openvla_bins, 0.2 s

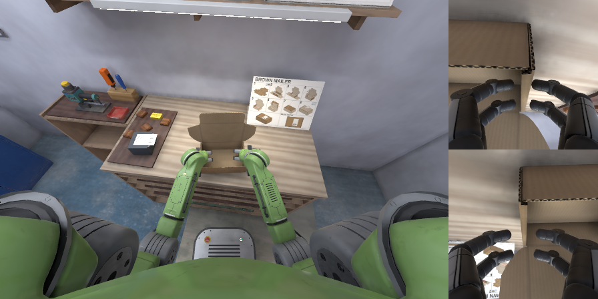R 113 19 806, -3 -11 99, -100 2 -2, 35, tips 18 -25 130, 18 26 130, -18 24 130, -18 -24 130. L -128 36 834, -3 -3 100, -100 3 -3, 25, tips 19 19 131, 18 -22 130, -18 -19 131, -18 19 131. Base. Head 0 57. Camera 772, 1 -55 -83

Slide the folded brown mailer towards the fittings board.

152 126 119 106 128 128 74 128 127 129 128 128 128 128 128 128 128 128 128 128 129 135 85 129 126 45 128 128 128 128 129 128 128 128 128 128 128 128 128 128 128 128 128
